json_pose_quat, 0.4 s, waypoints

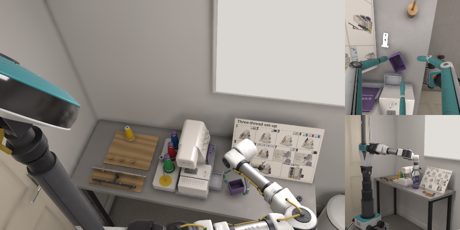R 448 -442 877, 1 2 -100, -81 59 0, 98, tips 0 -55 200, 48 28 200, -48 28 200. Base. Camera -278 -298 2281, 63 11 -77, 7 -99 -9
{"arm": {"position": [0.448, -0.442, 0.877], "rotation": [0.007, -0.452, 0.892, 0.006], "gripper": 0.098, "thumb": [0.000, -0.055, 0.200], "index": [0.048, 0.028, 0.200], "middle": [-0.048, 0.028, 0.200]}, "base": [0.000, 0.000, 0.000]}

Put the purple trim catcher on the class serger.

{"arm": {"position": [0.447, -0.442, 0.845], "rotation": [0.000, -0.401, 0.916, 0.000], "gripper": 0.099, "thumb": [0.000, -0.056, 0.200], "middle": [-0.048, 0.029, 0.200]}}
